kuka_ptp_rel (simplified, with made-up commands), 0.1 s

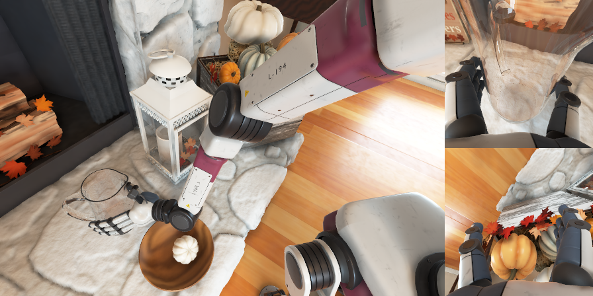R joints 164 -11 32 93 -33 -39 -36, 637 9 693, 0 0 -100, 0 100 0, 126, tips 0 -75 145, 23 74 147, 0 74 147, -23 74 147. L joints 78 16 -12 50 54 61 112, 445 652 340, 39 87 -30, 91 -40 0, 126, tips 0 76 145, 23 -72 147, 0 -72 147, -23 -71 147. Torso joints 9. Camera 92 468 962, 64 -22 -74, -20 -97 11

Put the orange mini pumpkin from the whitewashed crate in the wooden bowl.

L: SET_index({index_x 0.0, index_y -1.1, index_z 0.0})
